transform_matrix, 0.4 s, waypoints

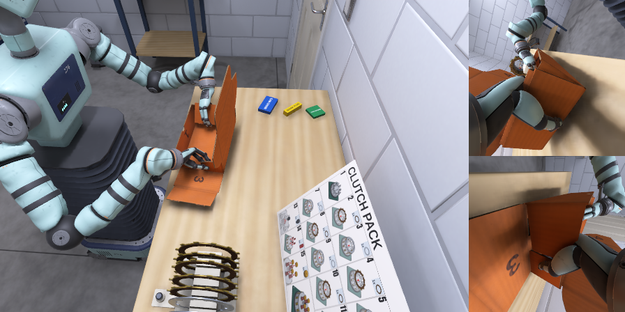R 547 -118 35, 76 -7 -65, 10 100 0, 0, tips 11 34 104, 18 44 106, 4 43 105. L 536 95 55, 29 -16 -94, 15 98 -12, 52, tips 11 -10 104, 18 -75 105, 4 -75 106. Base. Camera 691 -652 745, -6 63 -77, 100 7 -1
right matrix: -0.648 0.095 0.755 0.547 0.064 0.995 -0.071 -0.118 -0.759 0.002 -0.652 0.035; gripper: 0.000; thumb: 0.011 0.034 0.104; index: 0.018 0.044 0.106; middle: 0.004 0.043 0.105
left matrix: -0.945 0.145 0.294 0.536 0.101 0.982 -0.161 0.095 -0.312 -0.123 -0.942 0.055; gripper: 0.052; thumb: 0.011 -0.010 0.104; index: 0.018 -0.075 0.105; middle: 0.004 -0.075 0.106
base: 0.000 0.000 0.000

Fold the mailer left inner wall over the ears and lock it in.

right matrix: -0.584 0.104 0.805 0.548 0.055 0.995 -0.088 -0.118 -0.810 -0.007 -0.587 0.030; thumb: 0.017 0.064 0.087; index: 0.016 0.021 0.093; middle: 0.004 0.031 0.098
left matrix: -0.948 0.151 0.280 0.535 0.099 0.976 -0.192 0.094 -0.302 -0.154 -0.941 0.059; gripper: 0.035; thumb: 0.013 -0.024 0.103; index: 0.018 -0.069 0.105; middle: 0.003 -0.071 0.104
